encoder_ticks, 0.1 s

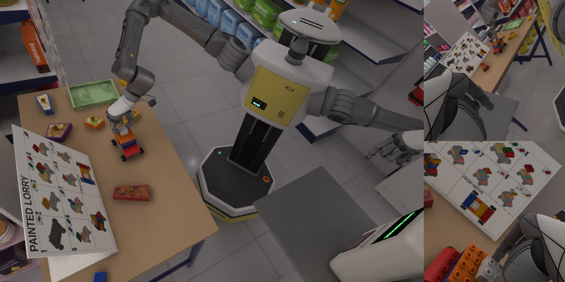R joints 105 102 -121 117 -120 49 -107, 510 -467 115, 0 -1 -100, 92 -40 0, 14, tips 15 29 134, 16 71 135, 7 48 68, -11 46 61. L joints -35 86 88 131 145 -94 -16, 270 398 378, 0 1 -100, -42 91 1, 55, tips 11 -2 134, 16 -100 136, 7 -47 80, -11 -44 71. Torso joints 615. Base. Camera 923 55 867, -60 -20 -77, -49 86 16
3247,3204,671,3383,687,2602,834,14,15,29,134,16,71,135,7,48,68,-11,46,61,1650,3030,3053,3536,3698,984,1866,55,11,-2,134,16,-100,136,7,-47,80,-11,-44,71,615,0,0,2048

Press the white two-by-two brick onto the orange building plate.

3245,3202,670,3383,685,2602,838,0,15,38,132,18,62,133,7,48,68,-11,46,61,1650,3031,3053,3536,3698,984,1866,55,10,-3,134,16,-100,136,7,-47,80,-11,-44,70,615,0,0,2048
